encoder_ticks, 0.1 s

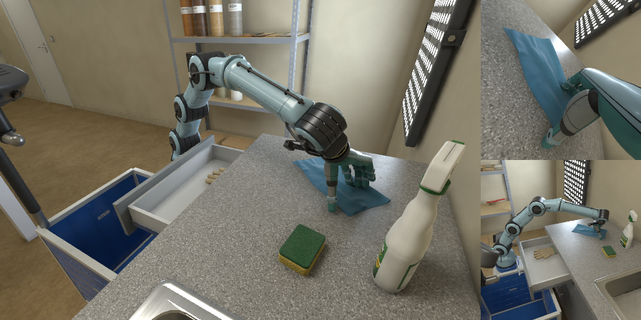R joints 116 34 5 63 40 77 -115, 32 -747 168, -6 -24 -97, 97 -24 0, 114, tips 18 -13 147, 24 120 150, 5 125 149, -15 125 145, -33 123 123. Camera -535 -755 594, 74 42 -52, 47 -88 -4
3364,2437,2101,2769,2504,2918,734,114,18,-13,147,24,120,150,5,125,149,-15,125,145,-33,123,123

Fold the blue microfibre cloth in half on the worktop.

3368,2439,2102,2767,2505,2919,729,113,18,-13,148,24,111,152,5,124,149,-15,125,145,-33,123,122
